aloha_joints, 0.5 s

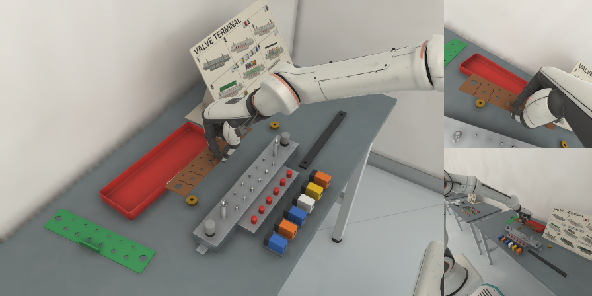R joints 3 14 107 -12 23 9, 707 -18 950, 6 6 -100, 98 -20 5, 0, tips 21 58 176, 24 76 178, 9 64 89, -14 61 79, -31 59 72. Torso joints 449. Base. Camera 310 626 1695, 37 -62 -69, -86 -51 -1
[0.055, 0.237, 1.860, -0.216, 0.401, 0.161, 0.00, 0.021, 0.058, 0.176, 0.024, 0.076, 0.178, 0.009, 0.064, 0.089, -0.014, 0.061, 0.079, -0.031, 0.059, 0.072, 0.449, 0.000, 0.000, 0.000]

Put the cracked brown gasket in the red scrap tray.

[-0.009, 0.552, 1.482, -0.412, 0.479, 0.391, 0.00, 0.028, 0.085, 0.164, 0.028, 0.049, 0.166, 0.009, 0.063, 0.089, -0.014, 0.061, 0.079, -0.030, 0.059, 0.073, 0.449, 0.000, 0.000, 0.000]
